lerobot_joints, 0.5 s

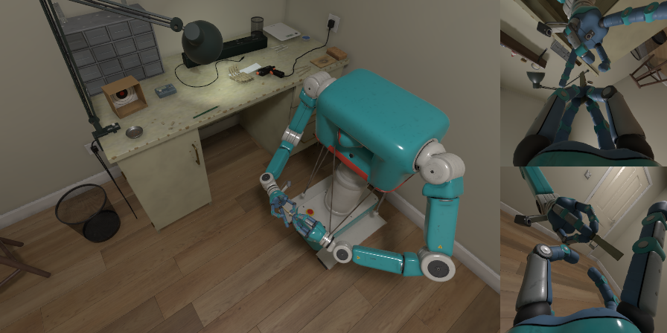R joints 18 12 -25 83 121 -49 -12, 434 8 555, 25 95 16, 97 -24 -10, 22, tips 0 -18 111, 96 0 109, 0 18 111, -96 0 109. L joints 30 43 -53 99 -5 27 47, 431 49 590, 30 -95 9, -4 -11 -99, 3, tips 0 8 122, 5 0 122, 0 -9 123, -5 0 123. Torso joints 177. Camera 881 372 1540, -37 -52 -77, -82 57 1
{"right_j1.pos": 18.3, "right_j2.pos": 11.5, "right_j3.pos": -25.2, "right_j4.pos": 83.4, "right_j5.pos": 120.8, "right_j6.pos": -49.0, "right_j7.pos": -12.1, "right_grip.pos": 17, "right_thumb_x.pos": 0.0, "right_thumb_y.pos": -17.5, "right_thumb_z.pos": 111.4, "right_index_x.pos": 96.0, "right_index_y.pos": 0.0, "right_index_z.pos": 108.8, "right_middle_x.pos": 0.0, "right_middle_y.pos": 17.8, "right_middle_z.pos": 111.4, "right_ring_x.pos": -95.8, "right_ring_y.pos": 0.0, "right_ring_z.pos": 108.8, "left_j1.pos": 30.3, "left_j2.pos": 42.9, "left_j3.pos": -53.3, "left_j4.pos": 99.3, "left_j5.pos": -5.2, "left_j6.pos": 26.8, "left_j7.pos": 47.3, "left_grip.pos": 3, "left_thumb_x.pos": 0.0, "left_thumb_y.pos": 8.0, "left_thumb_z.pos": 122.3, "left_index_x.pos": 5.0, "left_index_y.pos": 0.0, "left_index_z.pos": 122.0, "left_middle_x.pos": 0.0, "left_middle_y.pos": -8.7, "left_middle_z.pos": 122.8, "left_ring_x.pos": -4.7, "left_ring_y.pos": 0.0, "left_ring_z.pos": 122.9, "t1.pos": 176.6}

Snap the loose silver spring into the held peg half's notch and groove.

{"right_j1.pos": 16.5, "right_j2.pos": 8.9, "right_j3.pos": -23.4, "right_j4.pos": 79.3, "right_j5.pos": 119.2, "right_j6.pos": -51.8, "right_j7.pos": -12.5, "right_grip.pos": 17, "right_thumb_x.pos": 0.0, "right_thumb_y.pos": -17.5, "right_thumb_z.pos": 111.4, "right_index_x.pos": 96.4, "right_index_y.pos": 0.0, "right_index_z.pos": 108.7, "right_middle_x.pos": 0.0, "right_middle_y.pos": 17.9, "right_middle_z.pos": 111.3, "right_ring_x.pos": -95.7, "right_ring_y.pos": 0.0, "right_ring_z.pos": 109.2, "left_j1.pos": 29.3, "left_j2.pos": 41.4, "left_j3.pos": -54.9, "left_j4.pos": 95.7, "left_j5.pos": -4.1, "left_j6.pos": 28.6, "left_j7.pos": 46.9, "left_grip.pos": 0, "left_thumb_x.pos": -1.0, "left_thumb_y.pos": -15.8, "left_thumb_z.pos": 104.0, "left_index_x.pos": -24.0, "left_index_y.pos": -3.0, "left_index_z.pos": 97.0, "left_middle_x.pos": -1.0, "left_middle_y.pos": 28.3, "left_middle_z.pos": 85.8, "left_ring_x.pos": 26.3, "left_ring_y.pos": -3.0, "left_ring_z.pos": 95.8, "t1.pos": 228.1}
